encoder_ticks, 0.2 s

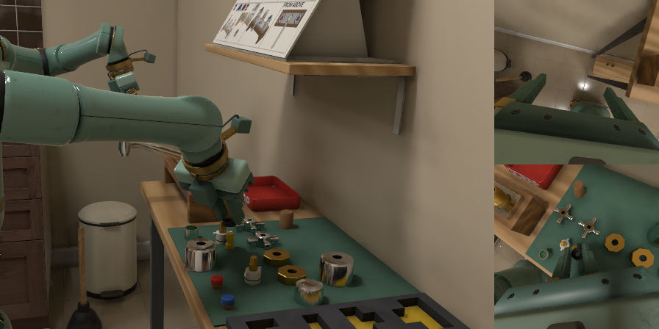R joints 110 77 -106 106 -94 55 -35, 545 -345 69, 41 40 -82, 69 -72 0, 22. L joints 72 68 -48 129 112 -117 -87, 473 308 120, 34 0 -94, 0 -100 0, 110. Torso joints 229. Base. Camera 298 -1183 385, 30 92 -25, 95 -30 4
3301,2925,838,3258,974,2676,1654,22,2870,2825,1502,3518,3328,715,1054,110,229,0,0,2048

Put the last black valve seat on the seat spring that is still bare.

3369,2897,797,3393,759,2677,2043,0,2877,2828,1504,3522,3336,709,1059,110,226,0,0,2048
